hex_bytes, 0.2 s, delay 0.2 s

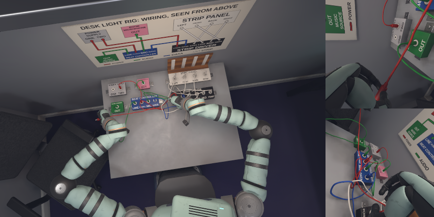R 48 1025 196, 0 100 0, -81 0 59, 11, tips 14 22 90, 15 56 92, 6 36 62. L -332 994 118, -65 74 -16, 23 0 -97, 1, tips 17 -28 90, 15 -47 92, 5 -38 53. Base. Camera 1150, -2 99 17, 100 2 0

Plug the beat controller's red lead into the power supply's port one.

800800800800800800DA6800800800800800800800800800800800800800800800FFF800800800800800800800800800800800800
